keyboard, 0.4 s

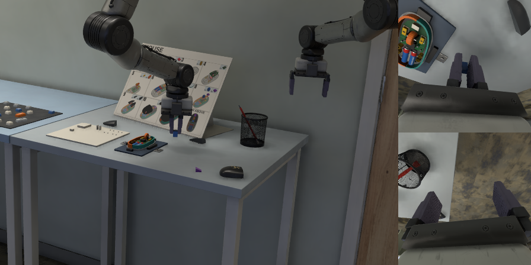R 370 345 1792, 0 100 0, 100 0 -8, 94. L -44 478 1728, 0 100 0, 100 0 3, 13. Base. Camera 542, 2 27 96, 100 -6 0

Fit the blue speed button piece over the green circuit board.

L> a22 r11 s3 q32 x13
